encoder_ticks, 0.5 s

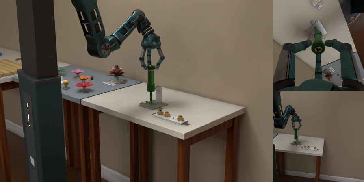R joints -13 11 112 -37 -101 -128, 451 23 206, 0 0 -100, -60 80 0, 42, tips 0 -31 152, 25 15 152, -25 14 153. Torso joints 821. Base. Camera -654 -1651 663, 50 82 -28, 85 -52 -1
1896,2171,3317,1630,897,592,42,0,-31,152,25,15,152,-25,14,153,821,0,0,2048

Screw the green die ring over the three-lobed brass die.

1981,2108,3400,1955,1082,121,23,0,-28,152,19,11,151,-19,11,151,821,0,0,2048
